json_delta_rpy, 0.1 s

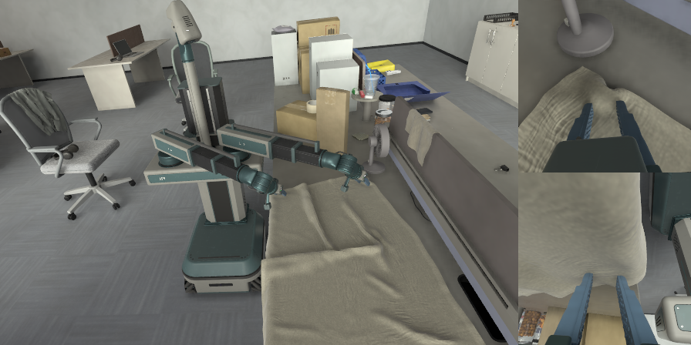R 312 387 22, -65 24 -72, -34 -94 0, 31. L 258 764 18, -52 43 -74, 64 77 1, 31. Camera 1442 432 848, -84 -10 -53, -5 99 -10

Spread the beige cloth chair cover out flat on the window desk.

{"right": {"position": {"x": -0.4, "y": 0.1, "z": -1.5}, "rotation": {"roll": -0.2, "pitch": -0.5, "yaw": 0.0}}}
